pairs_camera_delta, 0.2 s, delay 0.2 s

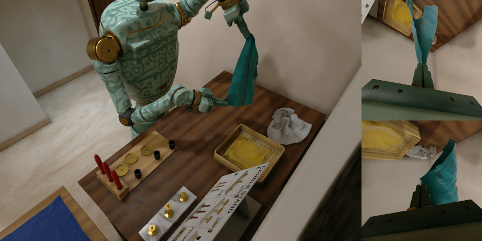R 193 -75 995, 95 14 28, -10 -72 68, 2. L 240 -318 827, 58 62 53, 27 -76 59, 2. Base. Camera 897, -2 -69 -72

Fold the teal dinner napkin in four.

R: position x=-8 y=-8 z=-13 rotation rx=-3.4 ry=-5.2 rz=+0.9 grip=-2 | L: position x=-4 y=-1 z=+16 rotation rx=-0.5 ry=-2.0 rz=+4.1 grip=-2
